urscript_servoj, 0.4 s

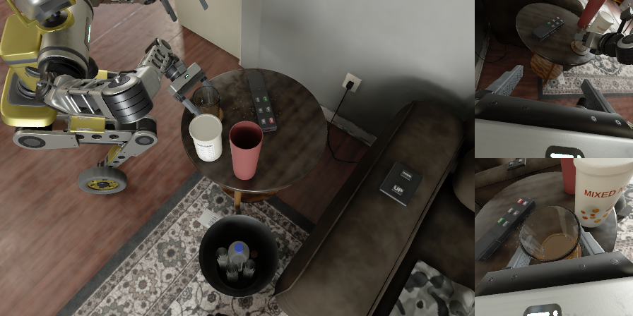R joints 122 34 -122 128 -118 105 134, 442 -243 661, 58 -61 -54, -72 -69 0, 76. L joints 50 35 -18 124 -97 86 6, 422 84 745, 36 -77 -53, -87 -48 11, 110. Torso joints 15. Camera 444 -819 1430, 7 45 -89, 99 -15 0
servoj([2.1264, 0.5939, -2.1351, 2.2406, -2.0585, 1.8264, 2.3451]) # right
rq_move(80) # right
servoj([0.8787, 0.6098, -0.3060, 2.1599, -1.6928, 1.5052, 0.1066]) # left
rq_move(0) # left
set_torso([0.015])

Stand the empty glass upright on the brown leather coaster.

servoj([2.1205, 0.5928, -2.1376, 2.2413, -2.0646, 1.8267, 2.3504]) # right
rq_move(93) # right
